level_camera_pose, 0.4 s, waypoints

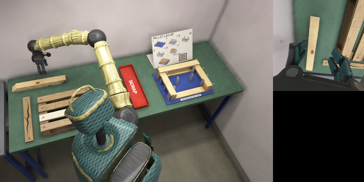R -619 1335 1139, 1 100 0, 16 0 -99, 77. Base. Camera 1568, 6 81 58, 100 -7 0
R345834535501600500516500401077 B500500500

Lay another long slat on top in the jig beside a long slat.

R343834544500600500531500405077
